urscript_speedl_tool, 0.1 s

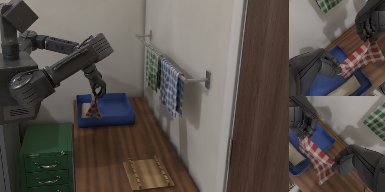R -227 571 1638, -24 97 7, 91 20 35, 2, tips 13 34 103, 17 48 104, 4 50 105, -11 46 102, -23 47 92. L -259 571 1762, -18 97 -17, -97 -20 -11, 1, tips 14 -35 103, 17 -49 105, 3 -48 105, -10 -45 102, -23 -46 91. Base. Camera 781, 1 33 94, 100 -2 0

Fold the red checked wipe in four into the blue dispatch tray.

speedl(in_tool([0.001, -0.005, -0.001, 0.00, 0.00, 0.00]), a=5) # right
rq_move(255) # right
set_thumb([0.000, 0.000, 0.000]) # right
set_index([0.000, 0.000, 0.000]) # right
set_middle([0.000, 0.000, 0.000]) # right
set_ring([0.000, 0.000, 0.000]) # right
set_little([0.000, 0.000, 0.000]) # right
speedl(in_tool([0.001, 0.005, -0.001, 0.00, 0.00, 0.00]), a=5) # left
rq_move(255) # left
set_thumb([0.000, 0.000, 0.000]) # left
set_index([0.000, 0.000, 0.000]) # left
set_middle([0.000, 0.000, 0.000]) # left
set_ring([0.000, 0.000, 0.000]) # left
set_little([0.000, 0.000, 0.000]) # left
set_base([0.013, -0.005, 0.03])
